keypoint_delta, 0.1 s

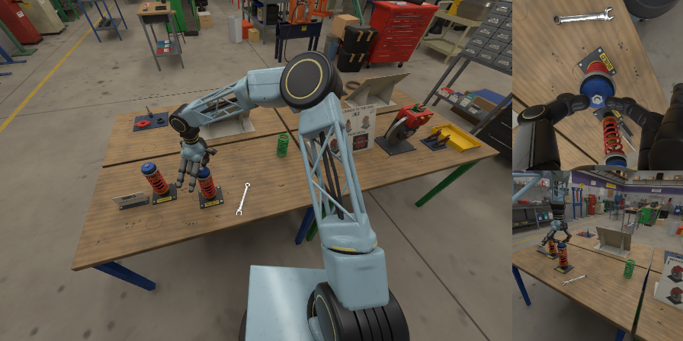R -257 687 594, 0 100 0, -36 0 -93, 22, tips 0 -24 157, 30 124 157, 0 22 160, -30 125 157. Camera 936, 0 76 65, 100 0 0

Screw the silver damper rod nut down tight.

R501500499483501508516501493t500500500i500499501m500500500r500499500
